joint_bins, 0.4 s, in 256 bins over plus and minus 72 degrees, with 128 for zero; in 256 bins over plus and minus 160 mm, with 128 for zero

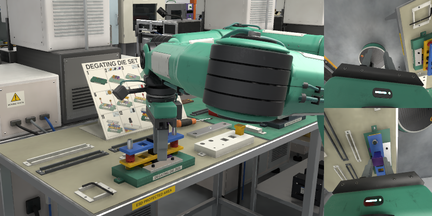R joints 93 11 -90 85 -87 90 5, 589 48 160, 0 0 -100, -94 34 0, 31. L joints 124 71 -122 125 -81 85 -92, 452 354 180, 0 0 -100, 61 -79 0, 35. Torso joints 606. Base. Camera 74 1137 522, 42 -87 -27, -90 -43 1

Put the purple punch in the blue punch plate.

127 128 128 127 127 127 128 1 128 128 128 128 128 128 128 82 128 128 128 128
